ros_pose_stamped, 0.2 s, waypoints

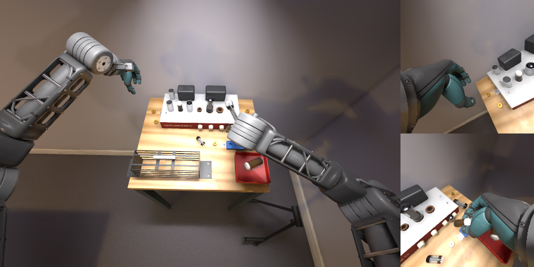R 548 -124 136, 32 36 -88, 41 -89 -22, 12, tips 15 33 123, 24 62 126, 5 58 125, -10 44 55. L 694 259 218, 0 0 -100, -100 1 0, 40, tips 15 -19 124, 24 -74 126, 7 -74 126, -10 -40 66. Head 1 59. Camera 228 1 649, 51 1 -86, 2 -100 0
right_pose: {position: {x: 0.5478, y: -0.1239, z: 0.1361}, orientation: {x: -0.951, y: -0.182, z: -0.196, w: 0.152}}
right_gripper: {position: 0.0116}
right_thumb: {thumb_x: 0.0147, thumb_y: 0.0332, thumb_z: 0.1234}
right_index: {index_x: 0.0237, index_y: 0.0620, index_z: 0.1257}
right_middle: {middle_x: 0.0051, middle_y: 0.0575, middle_z: 0.1247}
right_ring: {ring_x: -0.0100, ring_y: 0.0436, ring_z: 0.0555}
left_pose: {position: {x: 0.6942, y: 0.2587, z: 0.2185}, orientation: {x: -0.705, y: 0.710, z: 0.001, w: 0.002}}
left_gripper: {position: 0.0403}
left_thumb: {thumb_x: 0.0148, thumb_y: -0.0190, thumb_z: 0.1243}
left_index: {index_x: 0.0240, index_y: -0.0743, index_z: 0.1259}
left_middle: {middle_x: 0.0065, middle_y: -0.0744, middle_z: 0.1256}
left_ring: {ring_x: -0.0097, ring_y: -0.0403, ring_z: 0.0658}
head: {pan: 0.016, tilt: 1.031}

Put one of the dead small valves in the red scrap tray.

right_pose: {position: {x: 0.5004, y: -0.1466, z: 0.1158}, orientation: {x: -0.951, y: -0.133, z: -0.217, w: 0.178}}
right_gripper: {position: 0.0000}
right_thumb: {thumb_x: 0.0178, thumb_y: 0.0542, thumb_z: 0.1154}
right_index: {index_x: 0.0214, index_y: 0.0466, index_z: 0.1199}
right_middle: {middle_x: 0.0052, middle_y: 0.0498, middle_z: 0.1206}
right_ring: {ring_x: -0.0099, ring_y: 0.0430, ring_z: 0.0558}
left_pose: {position: {x: 0.6942, y: 0.2586, z: 0.2185}, orientation: {x: -0.705, y: 0.710, z: 0.001, w: 0.002}}
left_thumb: {thumb_x: 0.0149, thumb_y: -0.0187, thumb_z: 0.1244}
left_index: {index_x: 0.0241, index_y: -0.0742, index_z: 0.1260}
left_middle: {middle_x: 0.0065, middle_y: -0.0744, middle_z: 0.1255}
left_ring: {ring_x: -0.0097, ring_y: -0.0403, ring_z: 0.0659}
head: {pan: 0.014, tilt: 1.029}
